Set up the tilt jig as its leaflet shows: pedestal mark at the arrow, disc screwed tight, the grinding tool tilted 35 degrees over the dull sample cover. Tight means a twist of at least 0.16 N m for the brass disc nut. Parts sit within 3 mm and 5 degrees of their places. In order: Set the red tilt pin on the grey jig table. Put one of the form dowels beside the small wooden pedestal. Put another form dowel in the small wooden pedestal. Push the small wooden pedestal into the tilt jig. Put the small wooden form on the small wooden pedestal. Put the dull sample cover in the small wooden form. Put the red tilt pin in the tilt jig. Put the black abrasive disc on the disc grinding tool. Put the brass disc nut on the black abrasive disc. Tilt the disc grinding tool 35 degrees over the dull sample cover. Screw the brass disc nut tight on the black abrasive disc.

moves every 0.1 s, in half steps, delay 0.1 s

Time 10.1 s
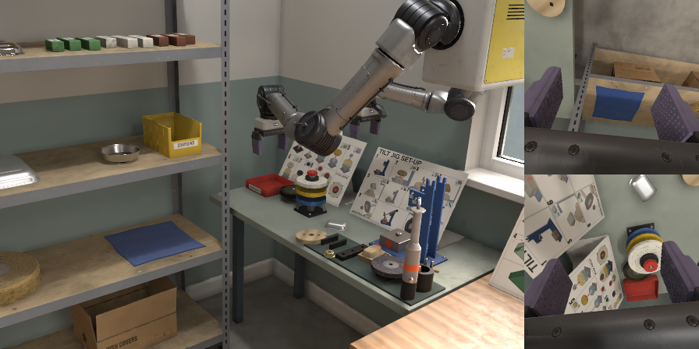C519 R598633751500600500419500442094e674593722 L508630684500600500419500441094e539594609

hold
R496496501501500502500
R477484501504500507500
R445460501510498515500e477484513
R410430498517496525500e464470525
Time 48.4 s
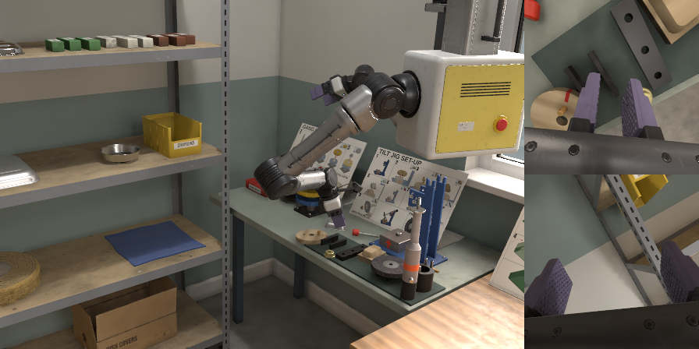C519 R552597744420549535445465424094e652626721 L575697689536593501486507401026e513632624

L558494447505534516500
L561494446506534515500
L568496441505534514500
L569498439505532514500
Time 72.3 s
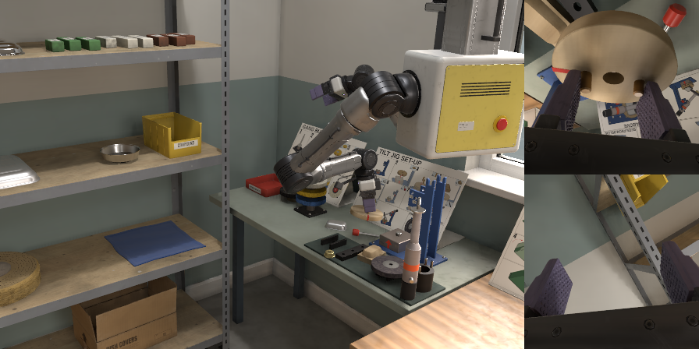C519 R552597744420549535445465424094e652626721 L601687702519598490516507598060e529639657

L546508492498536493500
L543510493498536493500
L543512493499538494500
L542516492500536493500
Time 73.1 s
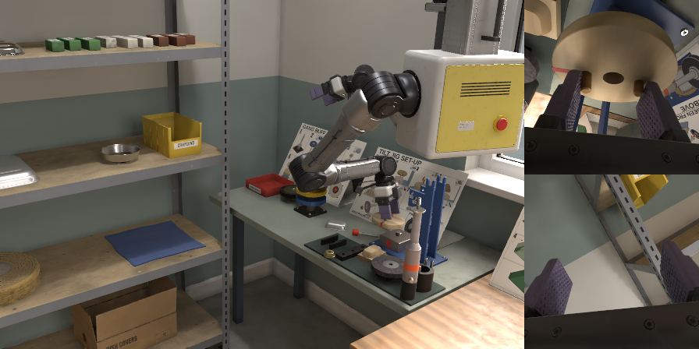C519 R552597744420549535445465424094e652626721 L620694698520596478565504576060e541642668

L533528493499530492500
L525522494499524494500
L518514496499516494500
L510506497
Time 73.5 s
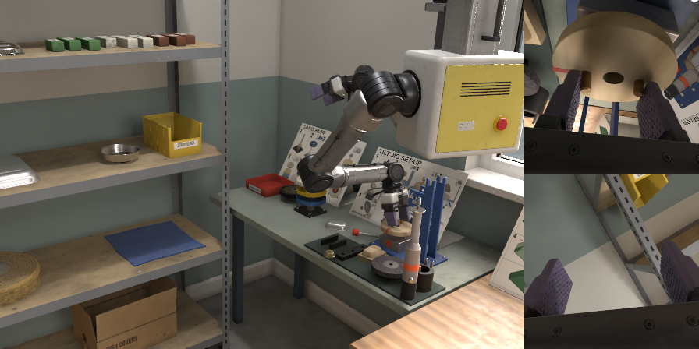C519 R552597744420549535445465424094e652626721 L626699697520594473579501562060e546643670

L501502498500502500500
hold
hold
hold
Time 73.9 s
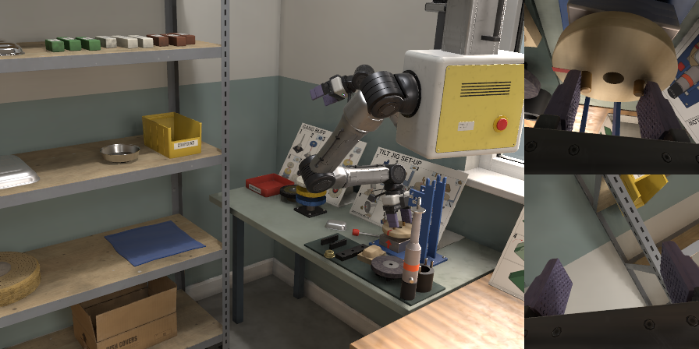C519 R552597744420549535445465424094e652626721 L627700697520594473580500560060e547644670

hold
L503500500
L503502500498500499500
L503506500
L500508500
L500510500
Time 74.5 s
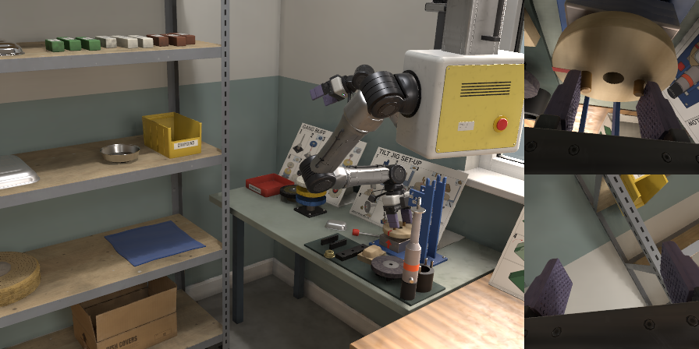C519 R552597744420549535445465424094e652626721 L627700697520594472580500560060e547644670

L500512500
L500512500
L500510500
L500510500
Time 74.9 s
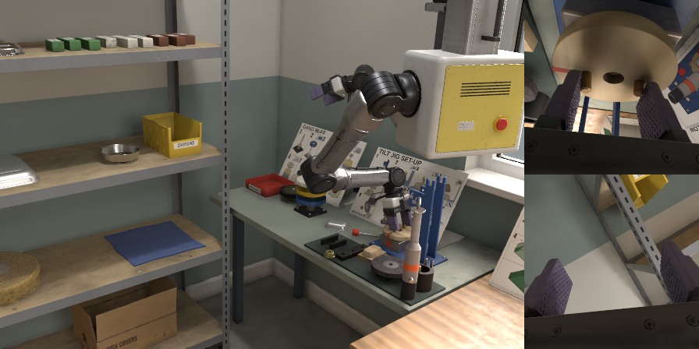C519 R552597744420549535445465424094e652626721 L627703697520594472580500560060e548645670

hold
hold
L502500501
hold
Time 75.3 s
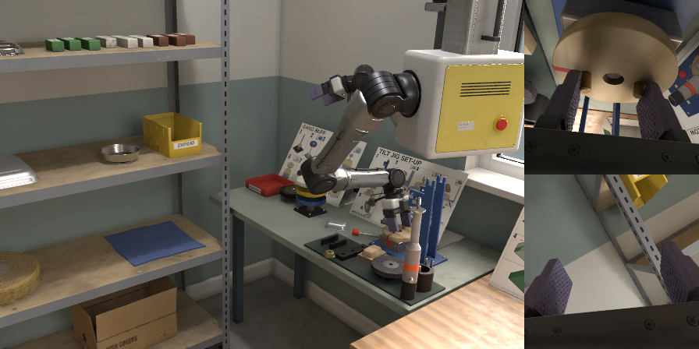C519 R552597744420549535445465424094e652626721 L627703697520594472580500560060e548645670

hold
L501500498
hold
hold
L500500500
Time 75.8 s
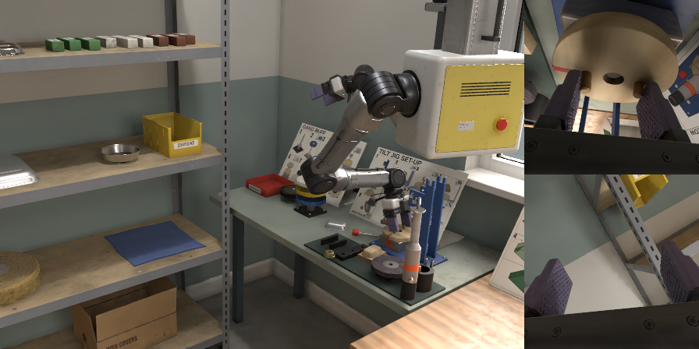C519 R552597744420549535445465424094e652626721 L627703697520594472580500560060e548645670

L500500500500500500518
hold
hold
hold
hold
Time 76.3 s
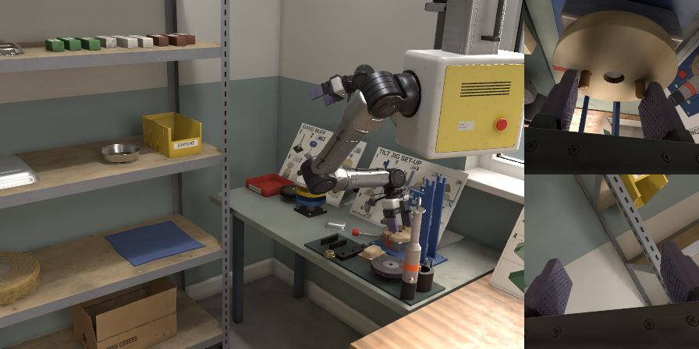C519 R552597744420549535445465424094e652626721 L627703697520594472580500560074e548645670

R498500499
hold
hold
hold
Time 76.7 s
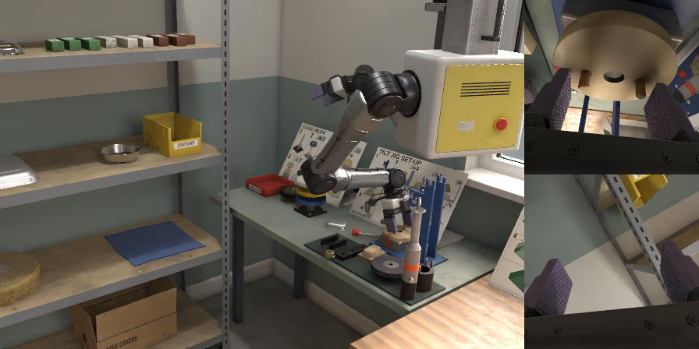C519 R552597744420549535445465424094e651626721 L627703697520594472580500560078e548645670

L495478506
L489456512500500500516
L480444513
L471444505500498503500
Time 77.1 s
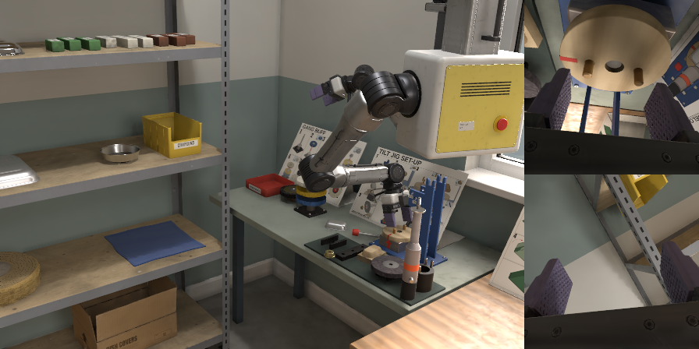C519 R552597744420549535445465424094e651626721 L625696698520594473580500560078e545642671

L451450485502494504500
L431464468506492505500
L423490449508490506500
L426514439505490506500
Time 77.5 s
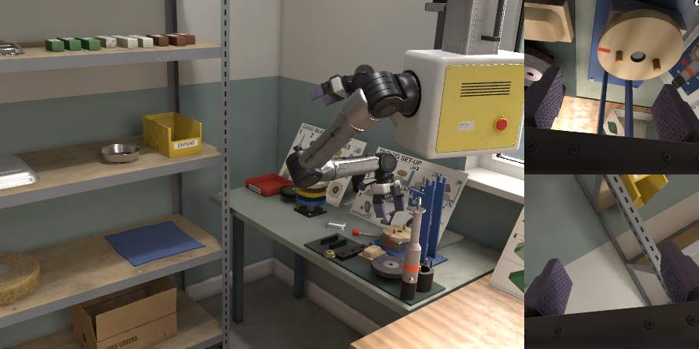C519 R551597744420549535446465424094e651626721 L612689692518596478576500564094e532638665

L436538436505492506500
L445554437506492505500
L455564443506492505500
L466566452505494504500
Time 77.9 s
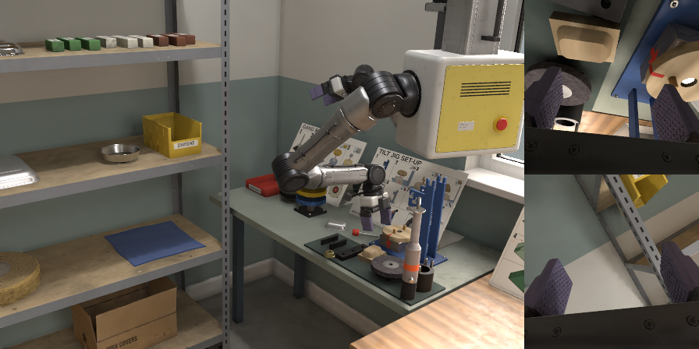C519 R551597744420549535446465424094e651626721 L600699680516597483572501569094e523637650

L477558465503496502500
L485542476
L494522488502498501500
hold
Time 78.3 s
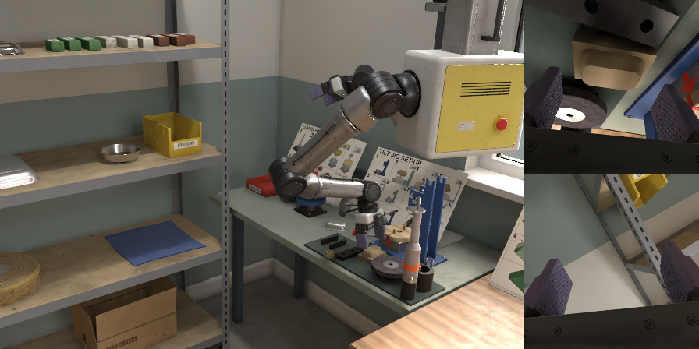C519 R551597744420549535445465424094e651626721 L597708674515598485571500571094e521638644

hold
L500500500
L500504500
L501518498
L505532496
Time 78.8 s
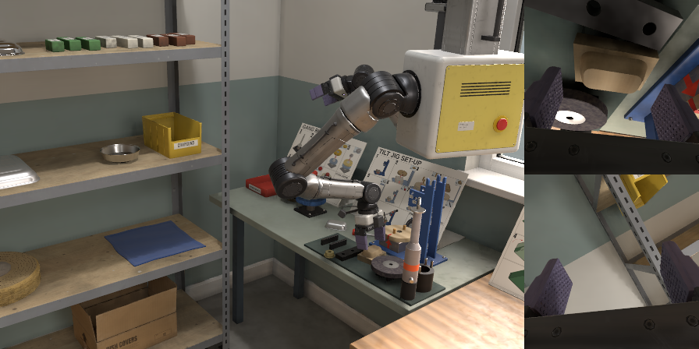C519 R551597744420549535445465424094e651626721 L597709674515598485571500571094e522639644

L506538495
L506534495
L504530495
L504526495
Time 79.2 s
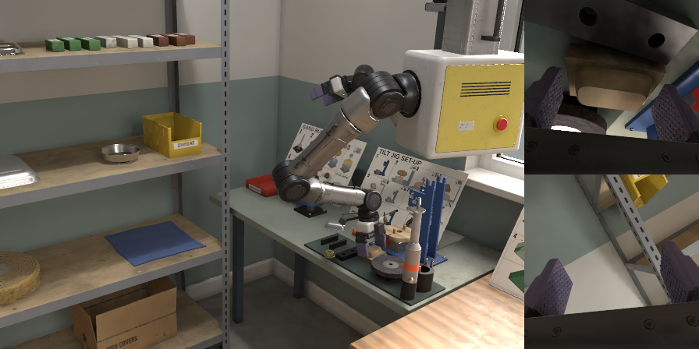C519 R552597744420549535445465424094e651626721 L598716673515598485571500571094e525641643

L502516497
L501506498
hold
L500500500500500500460
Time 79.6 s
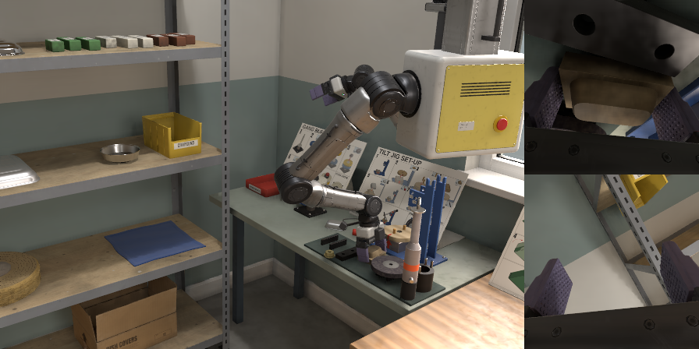C519 R552597744420549535445465424094e651626721 L599719672515598485571500571094e526642643

L500500500500500500460
L500500500500500500460
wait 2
L500500500500500500490
L500500500500500500490
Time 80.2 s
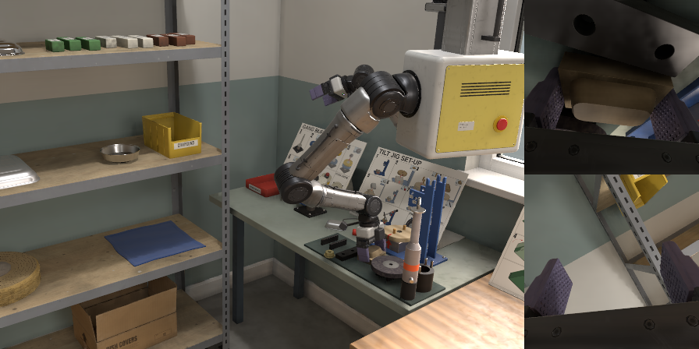C519 R552597744420549535445465424094e651626721 L599719672515598485571501571088e526642643

L500500500500500500490
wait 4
L500476500
L500452503
L499438517
L500436536500502500500
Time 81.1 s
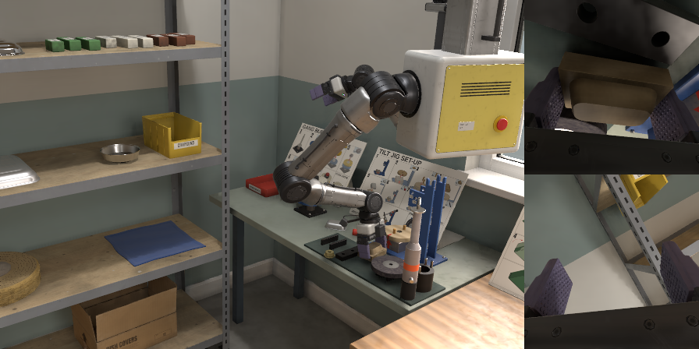C519 R552597744420549535445465424094e651626721 L599713673515598485571500571088e523640644

L506434558500504500500
L513432573500506500500
L526438578500508500500
L542446577500508500500
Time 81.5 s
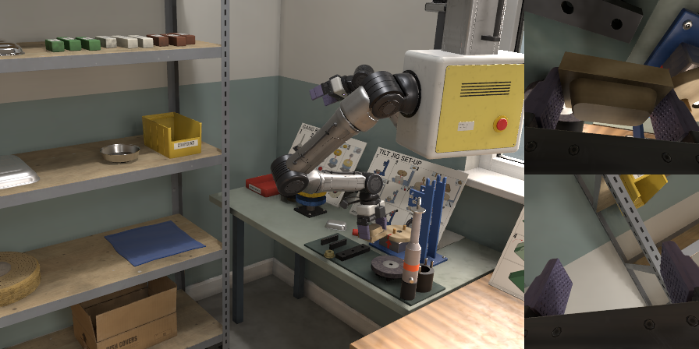C519 R552597744420549535445465424094e651626721 L600699685514598485573500569088e525637655

L563462569500508500500
L580478556500510500500
L588504530500510500500
L584526506500508500500
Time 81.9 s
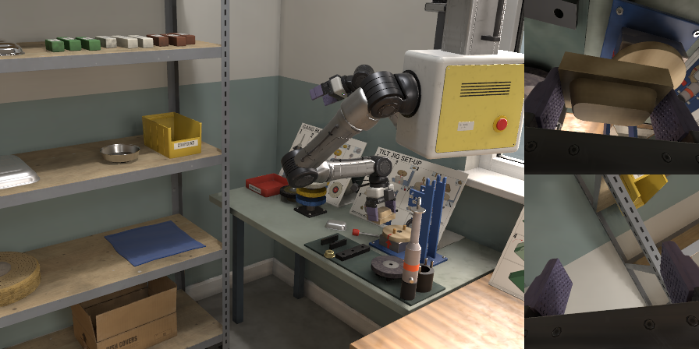C519 R551597744420549535445465424094e651626721 L614692699513598483577500563088e538639669

L564534489500506500500
L544528486
L520514493
L507504498
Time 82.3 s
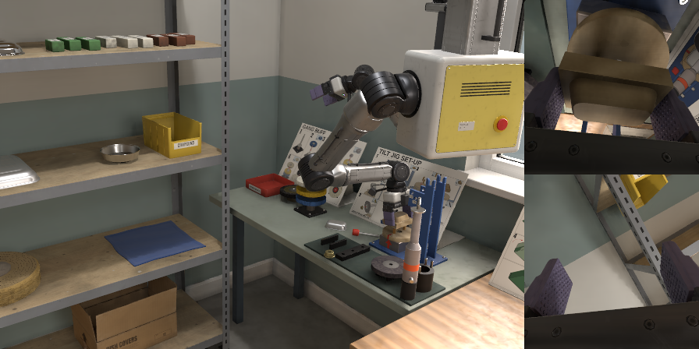C519 R552597744420549535445465424094e651626721 L626698697512598483580501561088e547643671

hold
hold
L498500499498502499500
L500504500
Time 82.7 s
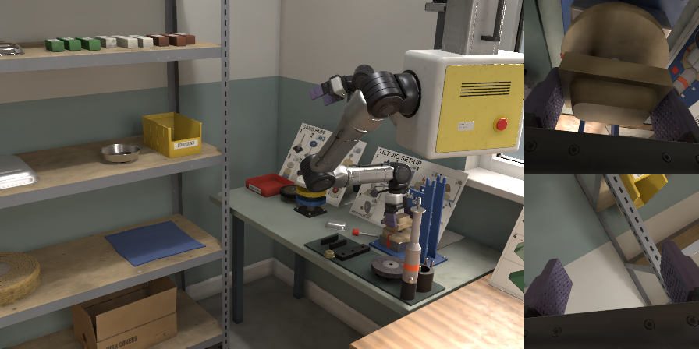C519 R552597744420549535445465424094e651626721 L627698697513598483580500561088e547643671

L500508500500502500500
L501510498500502500500
L500510500
L500512500
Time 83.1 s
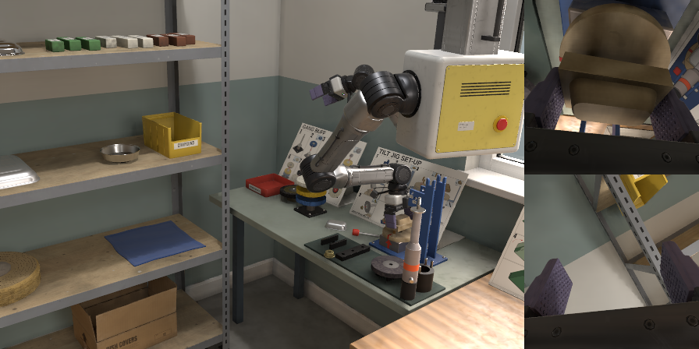C519 R552597744420549535445465424094e651626721 L627700697513598482581500559088e548644671

L500512500
L500512500
L500510500
L500510500
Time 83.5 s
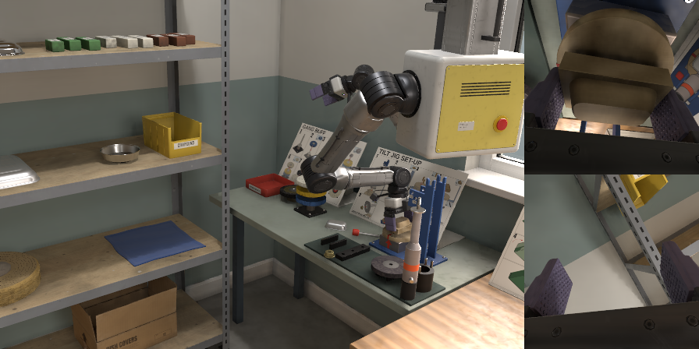C519 R552597744420549535445465424094e651626721 L627703697513598482581500559088e548644670

L500510500
L499510502
hold
hold
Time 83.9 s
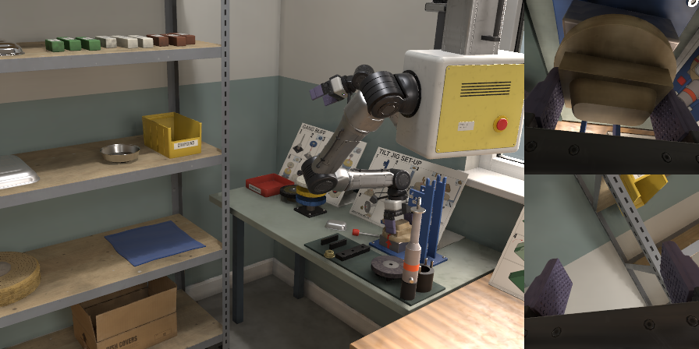C519 R552597744420549535445465424094e651626721 L627704697513598482581500559088e548645670

L500500500
hold
hold
hold
L500500500500500500510
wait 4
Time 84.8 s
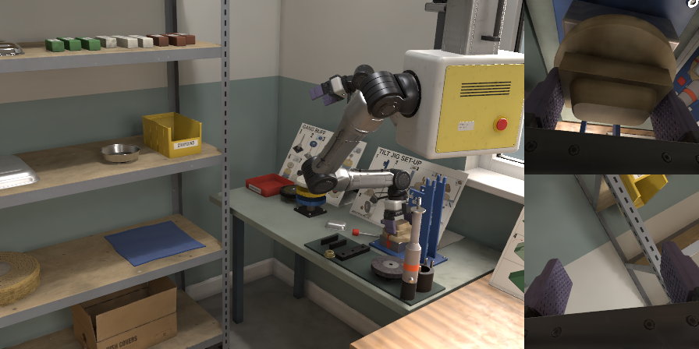C519 R552597744420549535445465424094e651626721 L627704697512598482581500559094e548645670

hold
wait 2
L498478503
L495456506
L485442516500506500500
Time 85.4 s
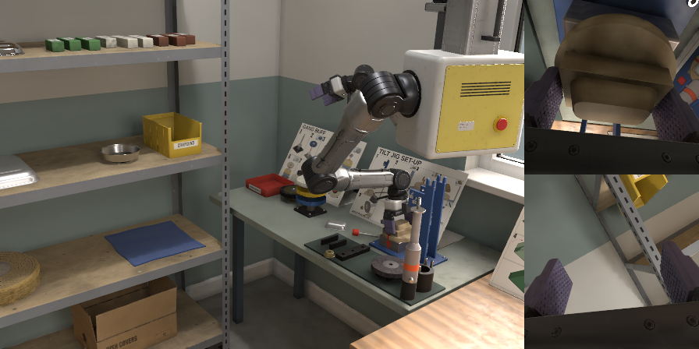C519 R552597744420549535445465424094e651626721 L627701697513598482581500559094e547643671

L475442526503512500500
L458446541506522499500
L447452553508530499500
L439464559508536499500
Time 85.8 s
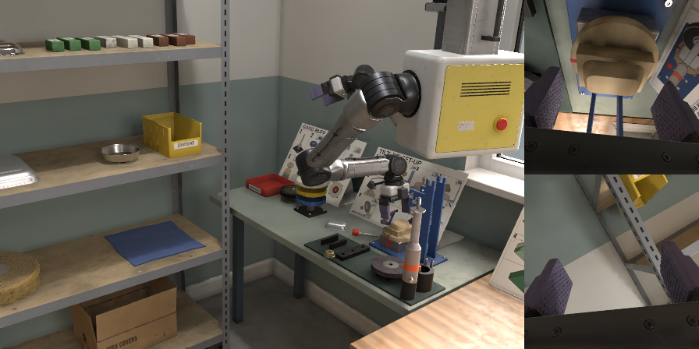C519 R552597744420549535445465424094e651626721 L620690703511598484587499549094e540636676

L438478558510536500500
L435494559510534500500
L435504559510534500500
L434512560507536500500
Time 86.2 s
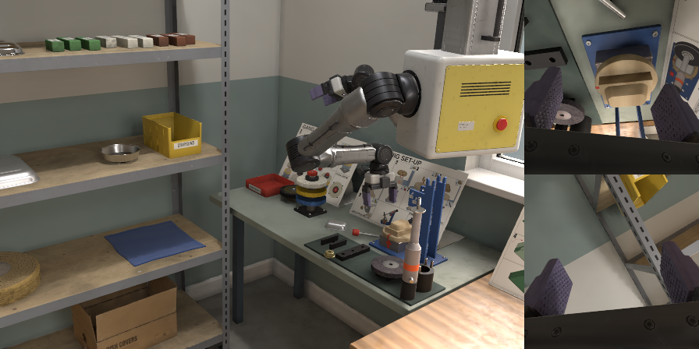C519 R552597744420549535445465424094e651626721 L607686716508599488597495526094e533627680

L434520560507536500500
L434530560509536502500
L436538554509536502500
L440546552509534502500
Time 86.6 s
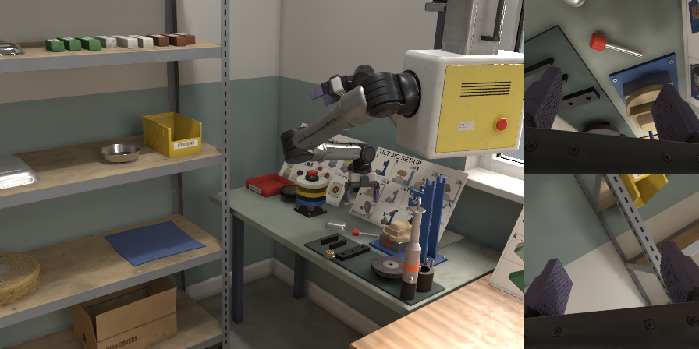C519 R551597744420549535445465424094e651626721 L593691728504600492600495499094e530623682

L441556551508534503500
L446566547508534503500
L456570542508532503500
L466560532506524502500
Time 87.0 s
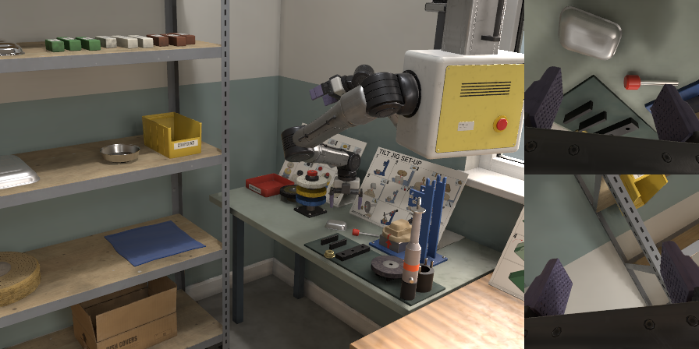C519 R551597744420549535445465424094e651626721 L581704739501600497597498474094e533624683

L477544520504516501500
L487524510502508501500
L496508502502504501500
hold
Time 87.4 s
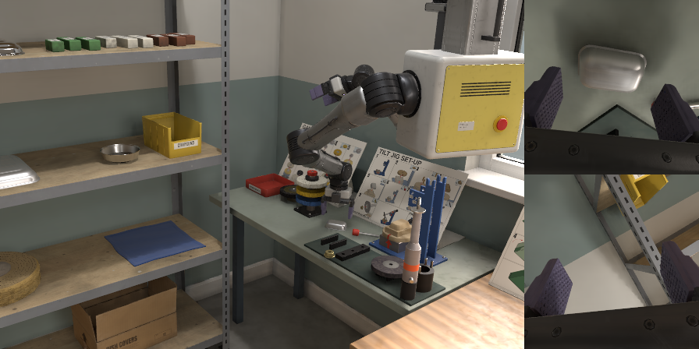C519 R551597744420549535445465424094e651626721 L576712742500600498593499465094e536625684

hold
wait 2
L502500501
hold
L502500501
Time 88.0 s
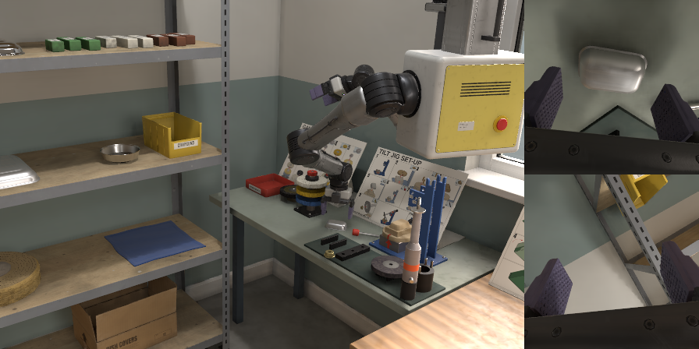C519 R552597744420549535445465424094e651626721 L576711742500600499593500464094e536625684

hold
hold
L501516498
L501532498502498501500
L501536498
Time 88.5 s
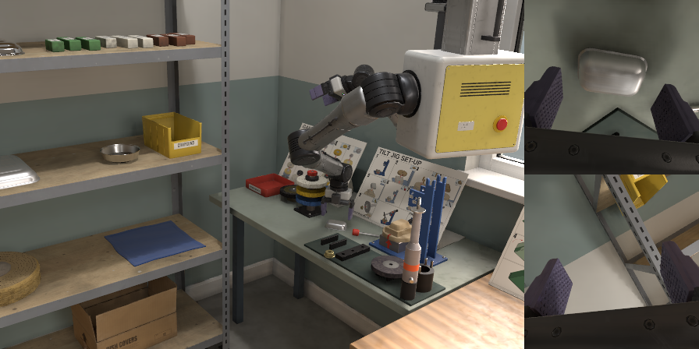C519 R551597744420549535445465424094e651626721 L576715742500600499594500465094e537627684

L500530497
L498526499
L500524500
L500524500
